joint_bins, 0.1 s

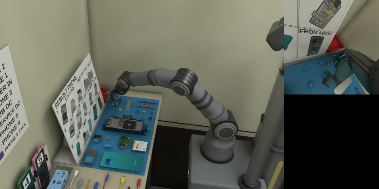R joints -8 38 -35 86 7 34 42, 576 -194 26, 7 14 -99, 50 -86 -9, 21, tips 13 16 91, 14 62 92, 6 36 62. Torso joints 420. Base. Camera 265 979 928, 12 -81 -57, -99 -16 3

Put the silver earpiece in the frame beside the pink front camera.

122 133 120 125 127 133 144 54 128 128 128 128 126 128 128 128 128 128 128 128 128
